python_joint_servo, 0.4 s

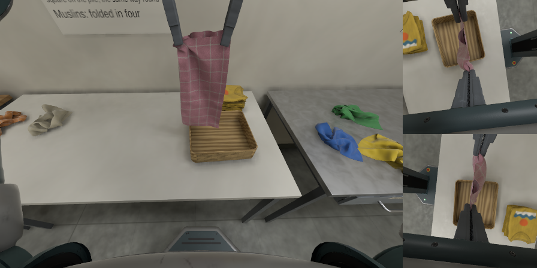R joints 141 17 -124 76 -28 86 -46, 587 -69 455, -10 21 -97, 100 1 -10, 2. L joints 121 21 -87 74 126 -105 -28, 588 63 457, -10 -17 -98, -99 1 10, 2. Torso joints 652. Base. Head 0 49. Camera 134 -2 574, 66 0 -75, 0 -100 0
right.servo_j([2.456, 0.298, -2.170, 1.325, -0.489, 1.508, -0.811])
right.gripper.move(0.002)
left.servo_j([2.115, 0.360, -1.522, 1.293, 2.199, -1.824, -0.493])
left.gripper.move(0.002)
torso.move(0.652)
base.move(0.000, 0.000, 0.000)
head.move(-0.001, 0.850)

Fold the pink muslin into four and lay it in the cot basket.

right.servo_j([2.457, 0.294, -2.170, 1.323, -0.488, 1.509, -0.809])
right.gripper.move(0.006)
left.servo_j([2.115, 0.365, -1.521, 1.297, 2.200, -1.824, -0.494])
left.gripper.move(0.000)
base.move(0.001, -0.046, 0.000)
head.move(-0.001, 0.848)
